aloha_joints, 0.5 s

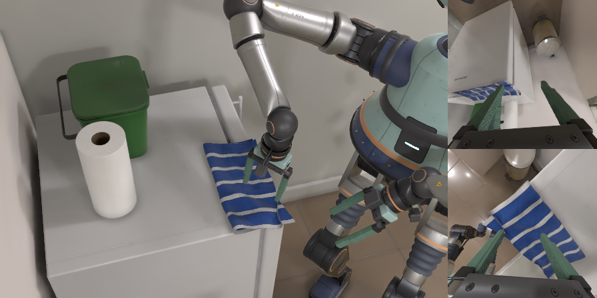R joints -57 133 41 123 -89 64 59, 374 -249 65, 6 -11 -99, 14 -98 12, 80. L joints 98 20 -122 132 24 -53 93, 354 -44 66, 46 -54 -71, 76 65 -1, 80. Torso joints 350. Camera 1081 198 1113, -53 -42 -74, -64 77 1
[1.713, 0.354, -2.129, 2.305, 0.412, -0.928, 1.620, 1.00, -0.986, 2.326, 0.719, 2.144, -1.547, 1.110, 1.036, 0.99, 0.350]

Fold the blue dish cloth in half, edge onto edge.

[1.711, 0.354, -2.130, 2.305, 0.410, -0.928, 1.620, 1.00, -0.919, 2.269, 0.621, 2.103, -1.464, 1.061, 1.214, 0.99, 0.350]
